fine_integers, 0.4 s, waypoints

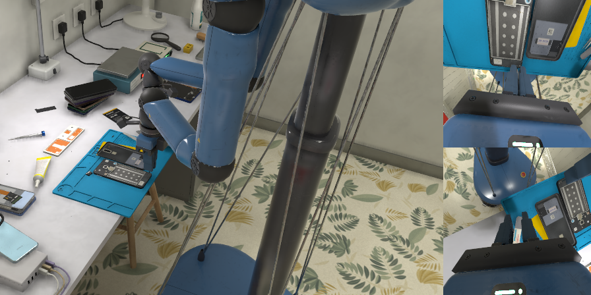R 349 -146 50, -34 33 -88, 25 93 26, 22. L 311 12 47, 0 0 -100, -6 -100 0, 7. Base. Camera -130 1092 989, 17 -79 -59, -94 -30 13
34914,-14560,5042,-2810,-27074,-4315,2184,31077,1183,4720,31392,-995,-66,652,0,0,0

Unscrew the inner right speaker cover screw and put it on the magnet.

34929,-14559,5045,-2810,-27073,-4314,2184,31022,1162,4695,28727,12746,-6,46,16,13,1
